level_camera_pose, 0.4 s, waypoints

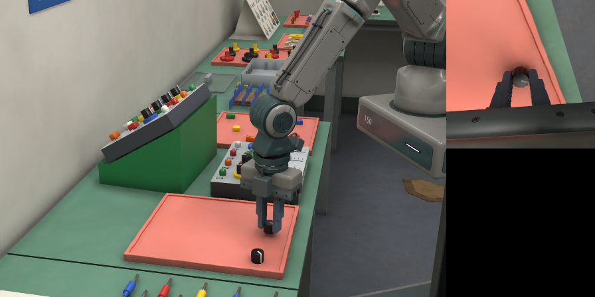R 91 602 1110, 0 100 0, 84 0 -55, 22. Base. Camera 1420, 0 37 93, 100 0 0
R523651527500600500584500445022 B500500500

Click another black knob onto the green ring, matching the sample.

R521645547500600501546501411000
